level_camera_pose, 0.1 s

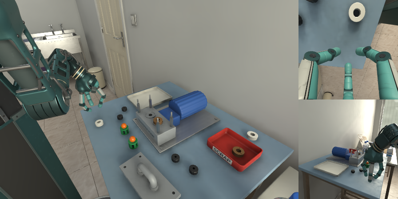R -290 387 600, 0 100 0, -99 0 -14, 40, tips 0 -28 152, 24 14 152, -25 14 153. Base. Camera 435, -3 52 85, 100 6 0
R427597400500600500401500486040t500500500i500500500m500500500 B500500500

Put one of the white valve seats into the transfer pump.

R427597400500600500401500486039
